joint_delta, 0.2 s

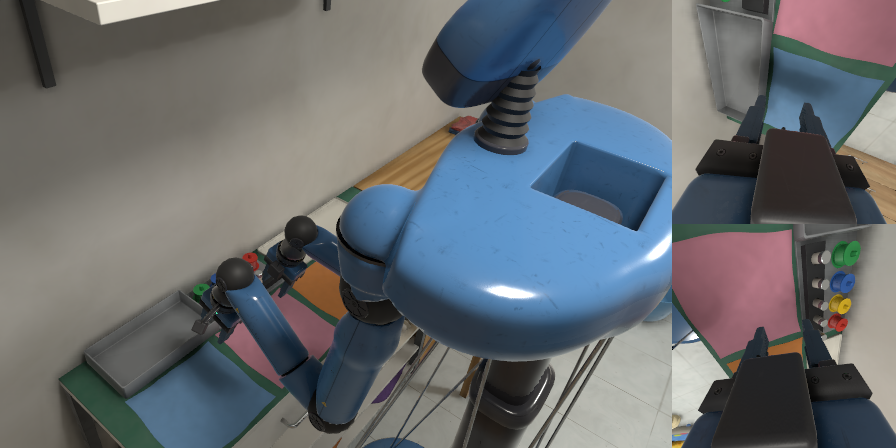R joints -32 12 112 -11 -106 -63, 490 -7 167, 35 0 -94, 94 1 35, 50. L joints -3 3 123 -2 -106 -87, 490 195 168, 34 1 -94, -94 0 -34, 50. Torso joints 676. Base. Camera -190 718 1113, 46 -66 -60, -79 -61 7

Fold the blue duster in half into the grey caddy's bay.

R500500501500500500500 L500500500500500500500 B500542500
